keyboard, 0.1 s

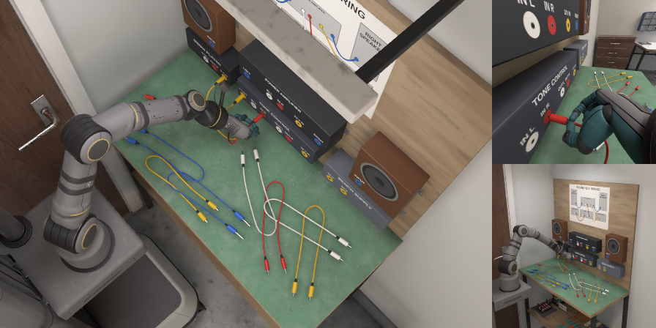R 20 1478 735, 47 73 50, 61 14 -78, 0, tips 14 28 91, 16 42 92, 5 38 52. Base. Camera 1593, 0 92 39, 100 0 0

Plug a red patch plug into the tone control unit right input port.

> d1 w2 thumb 0 2 -2 index 0 -1 -2
